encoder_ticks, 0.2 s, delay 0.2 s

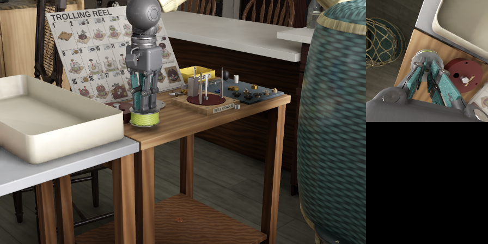R joints 127 8 65 107 -58 -65 -9, 579 173 72, 1 0 -100, 100 4 1, 14. Torso joints 437. Camera -363 1101 473, 62 -71 -33, -75 -66 1
3493,2145,2792,3268,1394,1304,1946,14,437

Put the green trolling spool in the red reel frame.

3541,2258,2807,3312,1420,1239,1891,8,438
